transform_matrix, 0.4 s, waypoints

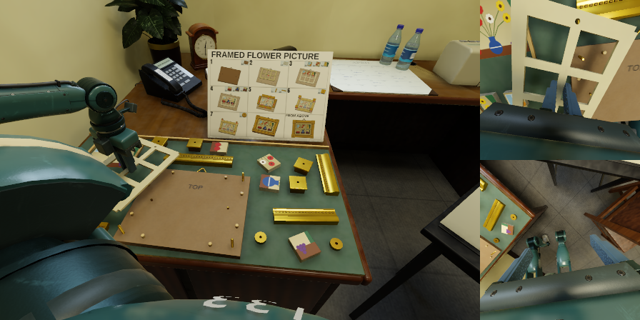R 373 -185 1047, 0 0 -100, 0 -100 0, 110. L 266 558 837, 0 1 -100, 18 -98 -1, 13. Base. Head 37 43. Camera 95 50 1273, 58 44 -68, 61 -80 0
right matrix: 1.000 0.000 -0.001 0.373 0.000 -1.000 0.000 -0.185 -0.001 0.000 -1.000 1.047; gripper: 0.110
left matrix: 0.984 0.180 -0.003 0.266 0.180 -0.984 0.008 0.558 -0.001 -0.008 -1.000 0.837; gripper: 0.013
base: 0.000 0.000 0.000
head: 0.650 0.750

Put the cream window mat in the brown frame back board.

left matrix: 0.906 -0.423 -0.007 0.270 -0.423 -0.906 0.006 0.497 -0.009 -0.003 -1.000 0.837; gripper: 0.000
head: 0.648 0.750
